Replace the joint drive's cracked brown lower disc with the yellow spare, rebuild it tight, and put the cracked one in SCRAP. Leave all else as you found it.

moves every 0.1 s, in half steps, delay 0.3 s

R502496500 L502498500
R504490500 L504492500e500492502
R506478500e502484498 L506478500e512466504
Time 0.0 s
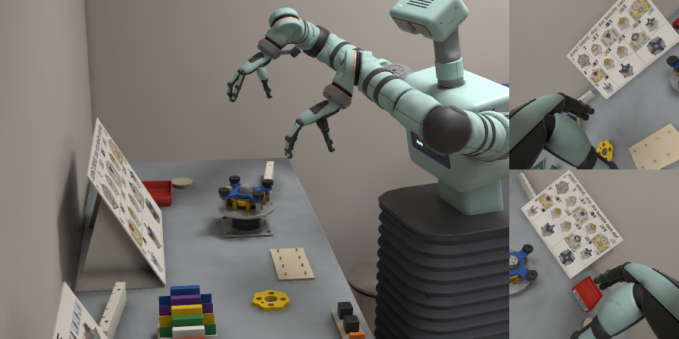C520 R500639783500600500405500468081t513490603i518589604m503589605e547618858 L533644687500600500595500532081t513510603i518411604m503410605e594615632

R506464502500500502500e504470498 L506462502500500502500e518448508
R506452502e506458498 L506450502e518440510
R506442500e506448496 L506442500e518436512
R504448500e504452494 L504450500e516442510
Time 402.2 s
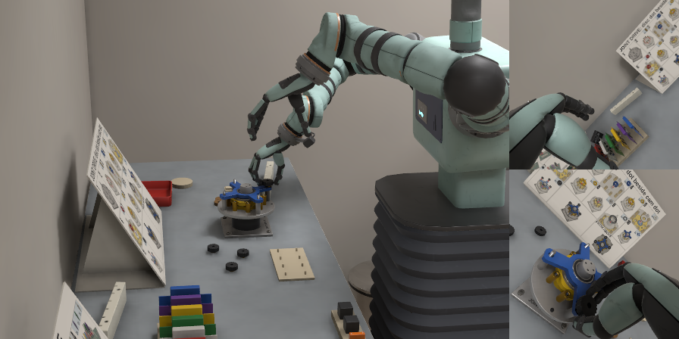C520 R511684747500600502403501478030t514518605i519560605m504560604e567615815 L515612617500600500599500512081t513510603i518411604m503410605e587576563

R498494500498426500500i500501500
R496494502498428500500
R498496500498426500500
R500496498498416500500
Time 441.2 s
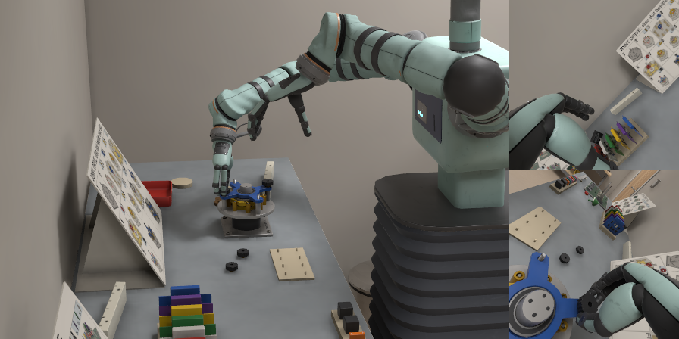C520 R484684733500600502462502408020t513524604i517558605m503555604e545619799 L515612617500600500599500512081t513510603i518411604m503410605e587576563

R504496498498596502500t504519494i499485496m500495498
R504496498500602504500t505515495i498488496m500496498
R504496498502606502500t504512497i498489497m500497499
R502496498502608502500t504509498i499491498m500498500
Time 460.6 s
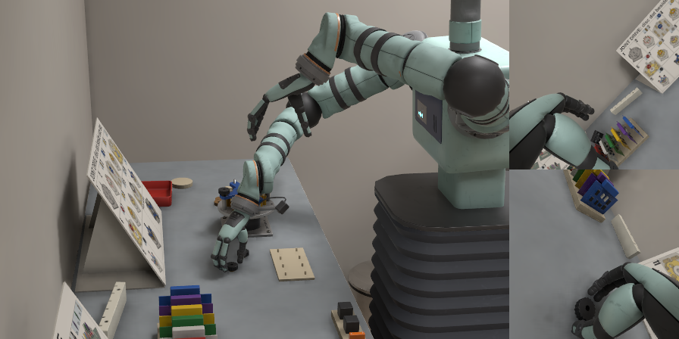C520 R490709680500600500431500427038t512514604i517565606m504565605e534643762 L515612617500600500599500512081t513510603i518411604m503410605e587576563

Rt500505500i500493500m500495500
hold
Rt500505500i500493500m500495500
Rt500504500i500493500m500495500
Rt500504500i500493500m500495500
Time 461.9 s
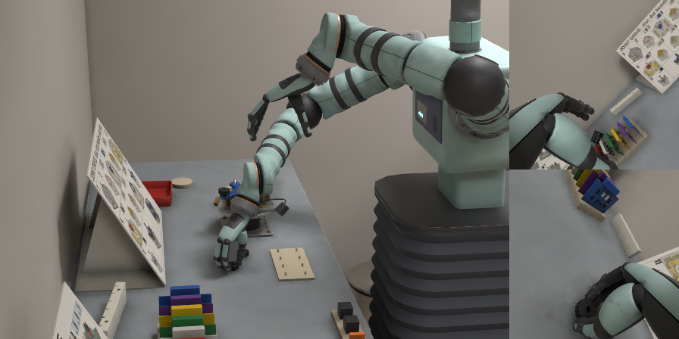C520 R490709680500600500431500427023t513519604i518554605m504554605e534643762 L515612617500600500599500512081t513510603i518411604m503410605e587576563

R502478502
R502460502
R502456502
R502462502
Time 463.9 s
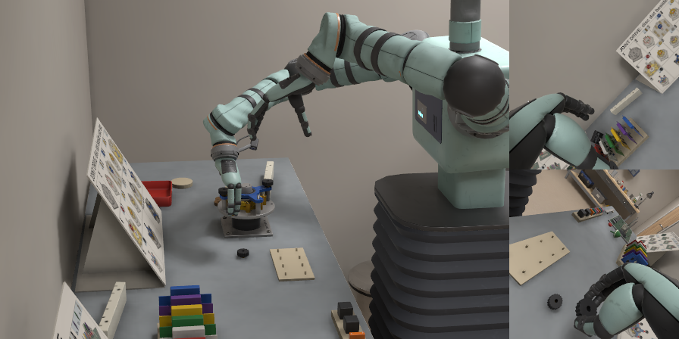C520 R490682710499600500540500408021t513520604i518553605m503554605e532624778 L515612617500600500599500512081t513510603i518411604m503410605e587576563

R502488576502412498500
R502494576502412500500
R502498578504412500500
R502498578504412500500
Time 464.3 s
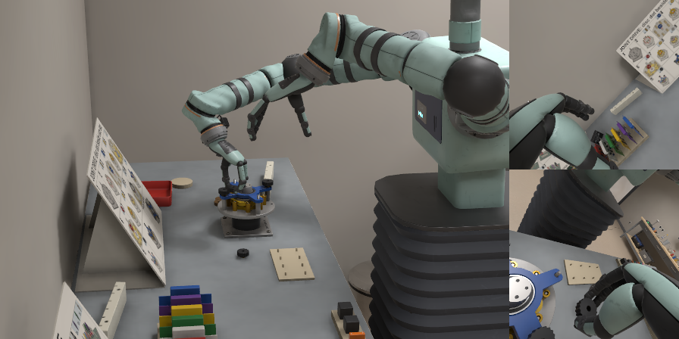C520 R491678726499600499588500452021t513520604i518553605m503554605e529621774 L515612617500600500599500512081t513510603i518411604m503410605e587576563

R502498578504412500500
R502496576502414500500e498476508
R500496568502422500500e500466514
R501498556504436500500e502472516
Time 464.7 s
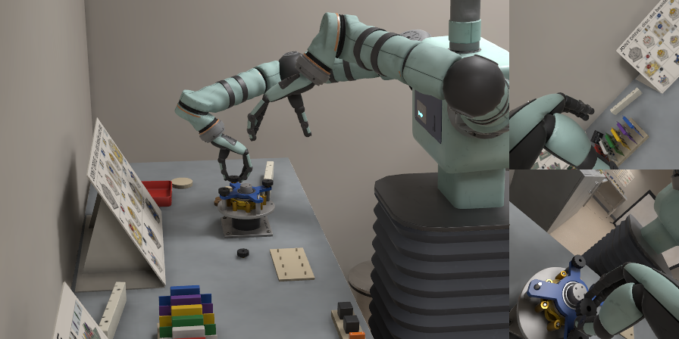C520 R491678741500600499600501508021t513520604i518553605m503554605e528619773 L515612617500600500599500512081t513510603i518411604m503410605e587576563

R503508534504462500500e504494510
R502516514502486500500e502510500
R502512504
hold
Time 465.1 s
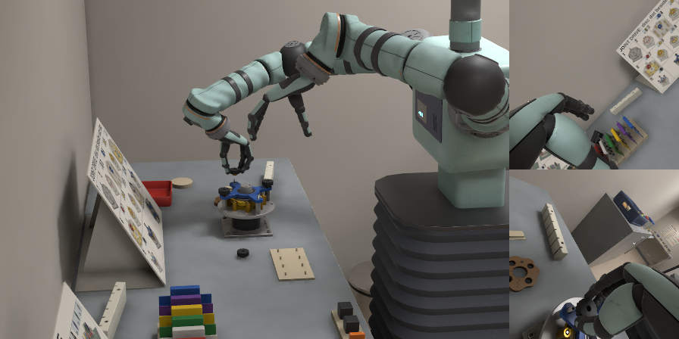C520 R491679753500600500586500552021t513520604i518553605m503554605e529614777 L515612617500600500599500512081t513510603i518411604m503410605e587576563

hold
hold
hold
hold
R502496498
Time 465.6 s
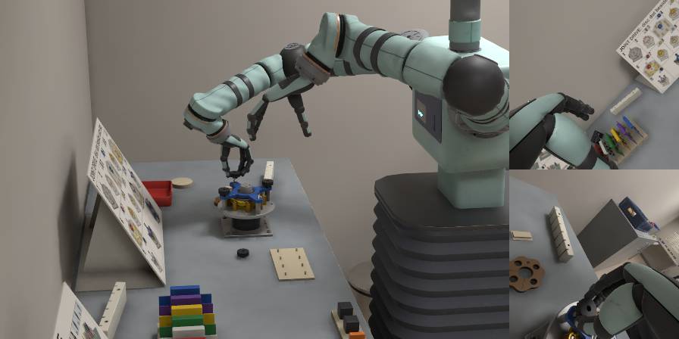C520 R491681753500600500585500553021t513520604i518553605m503554605e529615777 L515612617500600500599500512081t513510603i518411604m503410605e587576563

hold
hold
hold
R502500504
R502504506
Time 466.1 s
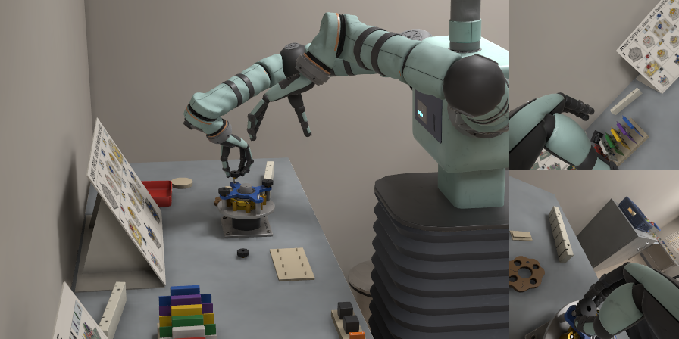C520 R491680753500600500585500553021t513520604i518553605m503554605e529615777 L515612617500600500599500512081t513510603i518411604m503410605e587576563

R502506504
R502506502
R502508500t501511498
R502508500
hold
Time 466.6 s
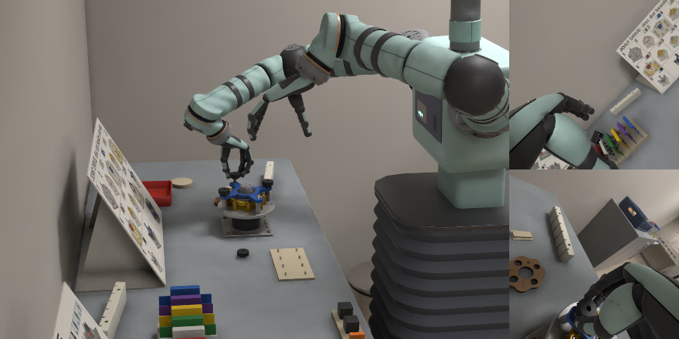C520 R491682754500600500585500553021t513520604i518553605m503554605e529616777 L515612617500600500599500512081t513510603i518411604m503410605e587576563

R504500502
hold
hold
R500500498500516500500t501509498i499494498m500499500
R498500496500538500500t500503499i500498499
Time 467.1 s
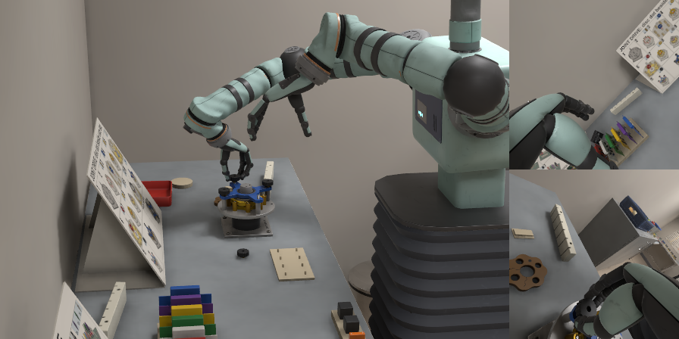C520 R491683753500600500585500553021t512519605i518552605m504553605e529617776 L515612617500600500599500512081t513510603i518411604m503410605e587576563

R498500498500570500500t501500500i500499500m500499500
R500500498498596500500
R500498500498608502500t501507499i499496499m500498499
R498498500500610502500t501515497i499490497m500495498
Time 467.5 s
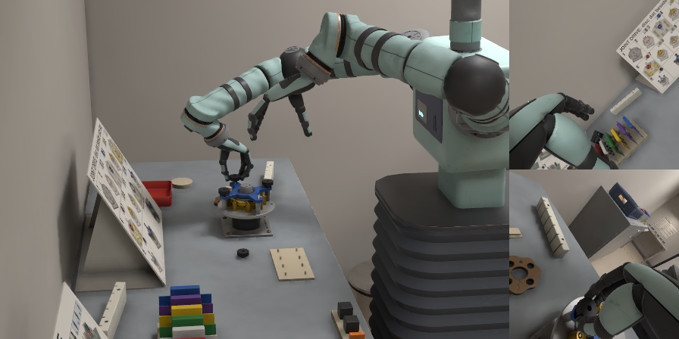C520 R490683753500600501599500516023t512519604i518555606m503555606e529617775 L515612617499600500599501512081t513510603i518411604m503410605e587576563

R500498500500610500500t502521494i499486495m500492497e533510557
R500498500498610500500t502517495
R500498502498610500500t501514497i499489497m501493498
R500496502498610502500t501511497i498491497m501495498
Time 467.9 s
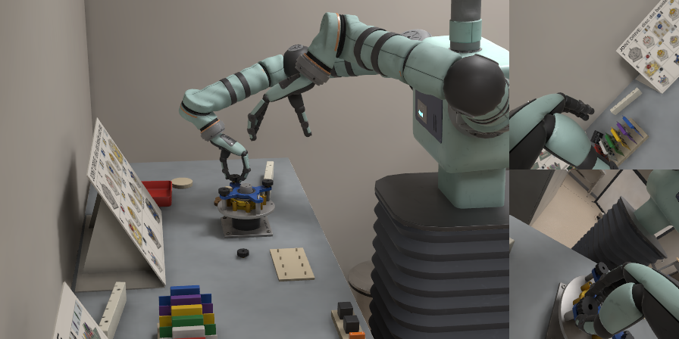C520 R490684753500600501579501439020t513522604i519555605m503554605e533617785 L515612617500600500599500512081t513510603i518411604m503410605e587576563

R500496502498610502500t501509498i498492498m501496499
R500498504498610502500t500506499i499494499m500497499e560468563
R500498504498610502500t500505499i499495499
R500498504500608502500t499503499i499495499m500497499
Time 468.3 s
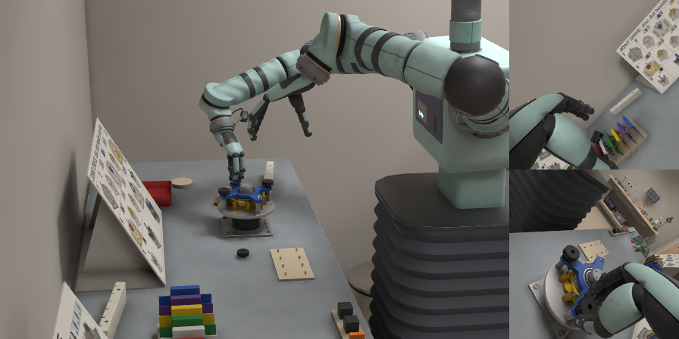C520 R490684753500600501518501402021t513522604i518555606m504555606e546616801 L515612617500600500599500512081t513510603i518411604m503410605e587576563

R500498504498592502500t499502499m500497499
R502498504498572502500i500496499m500498499
R502498504498564500500t499504500i500495499m500497499
R504500502498566500500t499508498i499491497m500495498e508502506
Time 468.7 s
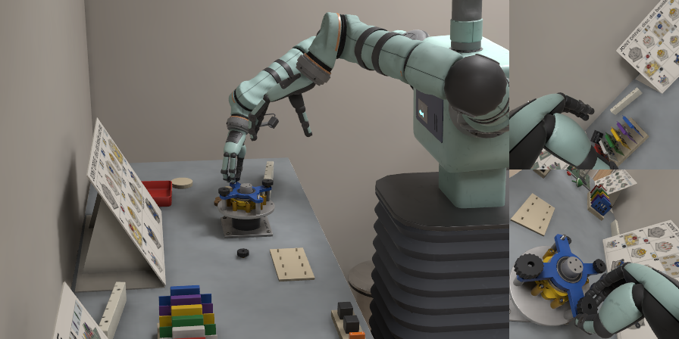C520 R490684753500600501444501417022t513521604i518556606m503555606e555606809 L515612617500600500599500512081t513510603i518411604m503410605e587576563

R506498502500570500500t500513497i499488496m500494498e516534512
R504498504500578502500t500511497i499489497
R502498504500590502500
R502498504500602502500i499491498
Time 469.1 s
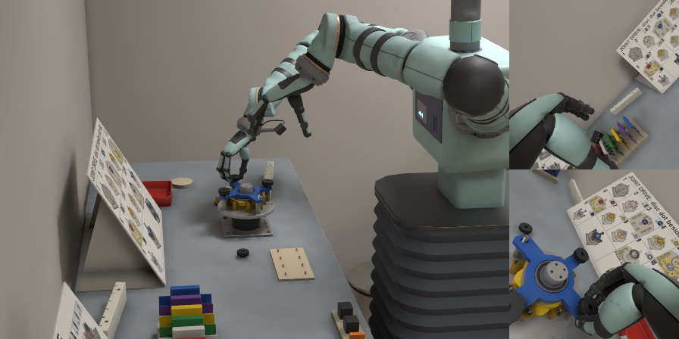C520 R490684753501600501411501454021t512522604i518555606m503555605e557605810 L515612617500600500599500512081t513510603i518411604m503410605e586576563

R502498502502608502500t501509498m501494498
R502498502502608502500t500508498i499492497m501495498
R504498502502576502500t500507499i499492498m501496499
R504496502502532502500t499506499i499493498
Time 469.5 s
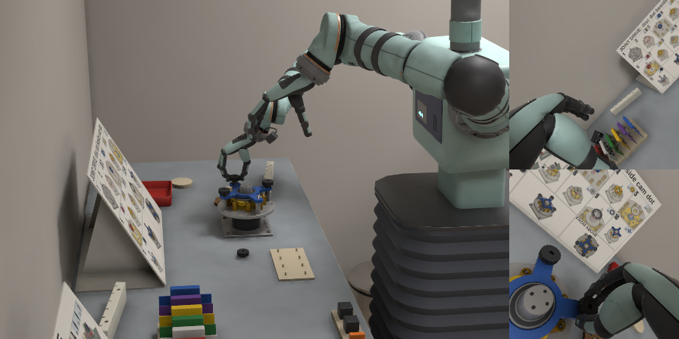C520 R490684753501600500403501526021t513522604i519556606m503555605e552614806 L515612617500600500599500512081t513510603i518411604m503410605e587576563

R504496502502508500500t500509498i499492498m500495498
Rt500508498i499493498m500496498
Rt500506499i499495499m500497499
R504498502500498500500t500503500i499497500m500499500
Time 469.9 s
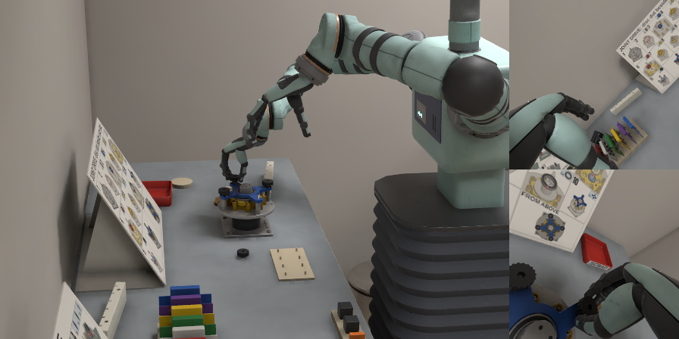C520 R490684753500600500418500557021t512521604i519555606m503554605e547618801 L515612617500600500599500512081t513510603i518411604m503410605e587576563

R504498502500494500500t500499500i500500499m501500500
R504498502500480500500t500499500i500501500m500501500
R504498502500464500500t500498500i500501500m500502500
R504498502500438500500t500498500i500502500m500502500
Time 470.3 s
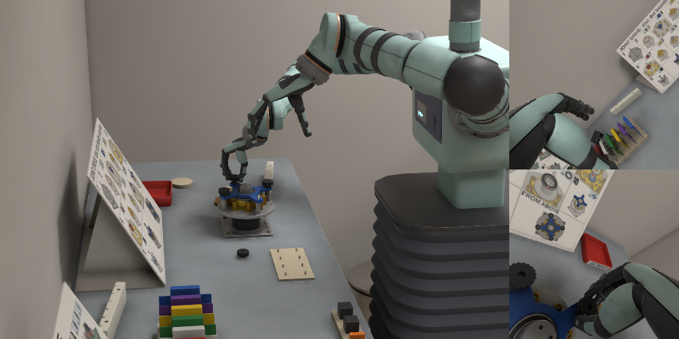C520 R490684753500600500416500554023t513520605i519556606m504555606e547618801 L515612617500600500599500512081t513510603i518411604m503410605e587576563

R502498500500410500500t500496500i500503500m500504500e539464537
R502496500500396500500i500506500m500506500
R504496500498392498500t500498500i499504500
R502496502498404500500e508454508
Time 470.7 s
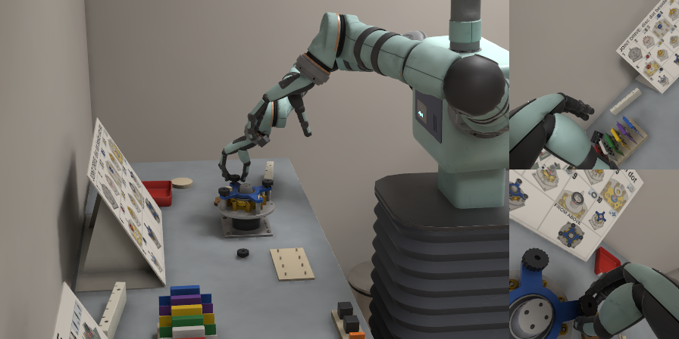C520 R490684753500600501401500513028t513518605i519559606m504558606e554613807 L515612617500600500599500512081t513510603i518411604m503410605e587576563

R498494502496422502500i499500500
R498494502498434500500
R498494502500434500500t500501500e492508494
R500494500500426500500
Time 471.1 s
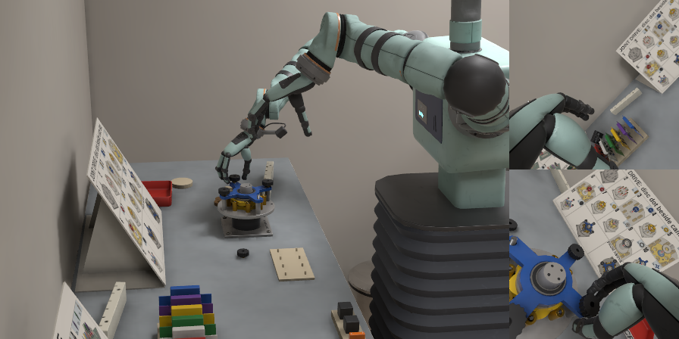C520 R491684753501600501417501444034t513516605i518563606m503563606e556604810 L515612617500600500599500512081t513510603i518411604m503410605e586576563

R502496500498418500500
R502496498498408500500
R502496496498398500500
R502496496498392500500
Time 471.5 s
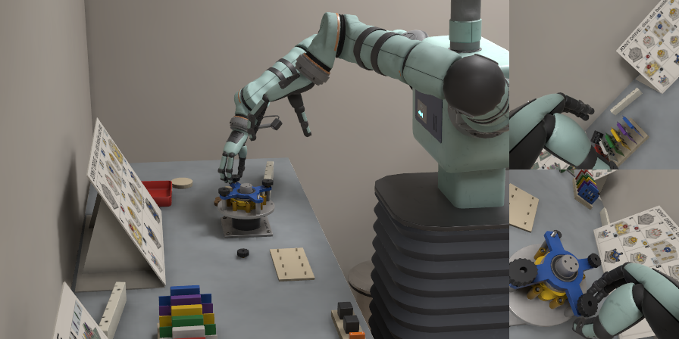C520 R490684754500600501467501406033t513517605i518563606m503563606e554609809 L515612617499600500599501512081t513510603i518411604m503410605e587576563

R500496498500392500500
R502498498502394500500
R502498498504392500500
R502496498504392500500e442502415
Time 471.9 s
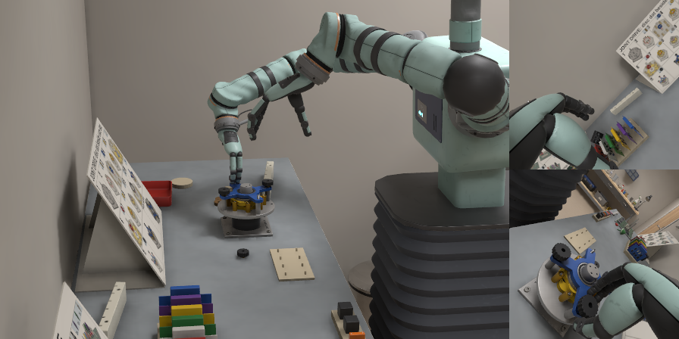C520 R490684753499600499536499407033t513517605i518563606m503563606e544618798 L515612617500600500599500512081t513510603i518411604m503410605e587576563

R502496498504392500500
R502496500504392500500
R502496500504392502500e473492449
R502496500504392502500
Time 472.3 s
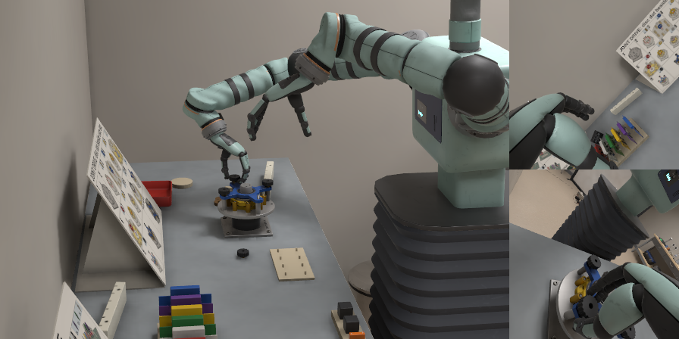C520 R490684753500600498593499462033t513517605i518563606m503563606e533620782 L515612617500600500599500512081t513510603i518411604m503410605e587576563

R502496502504392502500
R500496502504392502500e496492496
R500496502504396502500
R502496500502432502500e502496508
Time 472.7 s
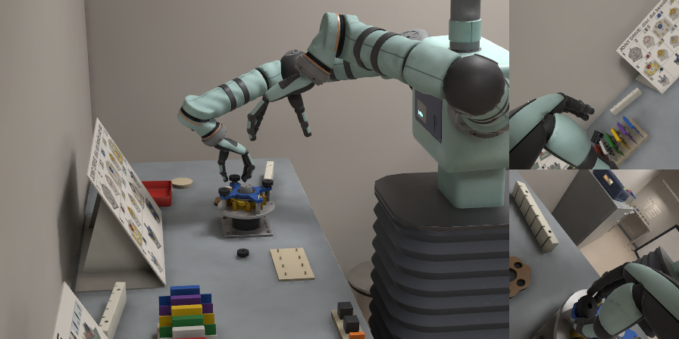C520 R490684753500600499586500551033t513517605i518563606m503563606e529619776 L515612617500600500599500512081t513510603i518411604m503410605e587576563

R502496500500474502500
hold
hold
Rt500502500i500496500m500497500
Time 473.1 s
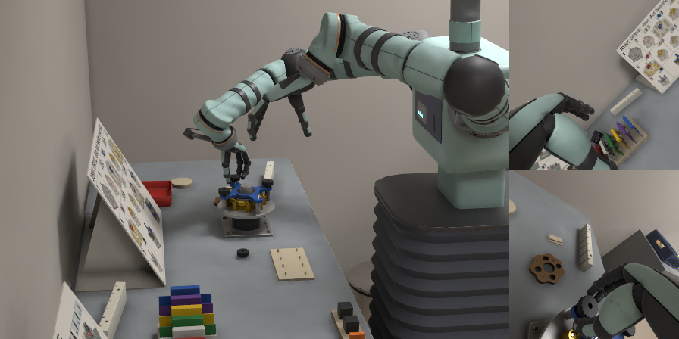C520 R490684753500600500558500582033t513517605i518563606m503563606e530618778 L515612617499600500599500512081t513510603i518411604m503410605e587576563

R502496502500502500500t500505500i500493500m500494500
R502496502500506500500t500505500m500494500
R502496500500510500500t500505500i500496499m500495499
R502498500500524500500t501511497i500491497m500496498
R502498500500542500500t502520493i499484495m500494497
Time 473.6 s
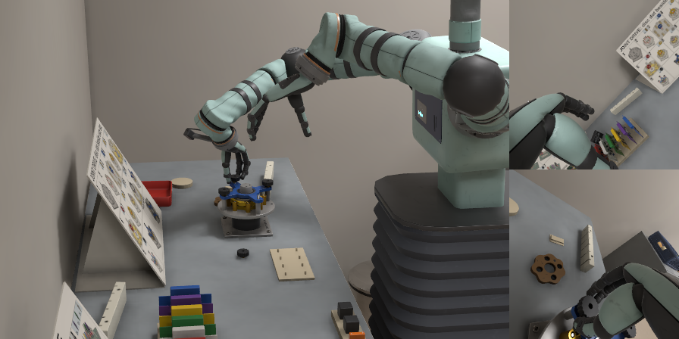C520 R490684753500600500559500581026t513520605i518558606m503559606e530618778 L515612617500600500599500512081t513510603i518411604m503410605e587576563

R502496500500570500500t503522492i499484494m500494497
R502496500500594500500i499483495m500493498
R502496500500606500500t503522492i499482494
R504496502500606500500t503524491i499481493m501492497
